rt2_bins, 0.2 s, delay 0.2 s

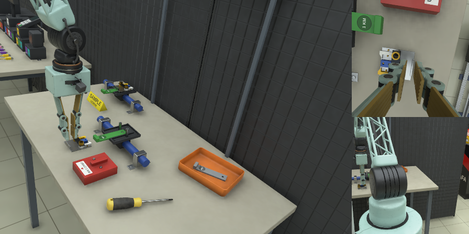R 705 -178 69, 0 -1 -100, -94 35 -1, 16. Base. Camera 87 -854 651, 81 36 -47, 48 -86 16

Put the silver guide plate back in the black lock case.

0 127 129 127 129 127 128 232 128 128 128
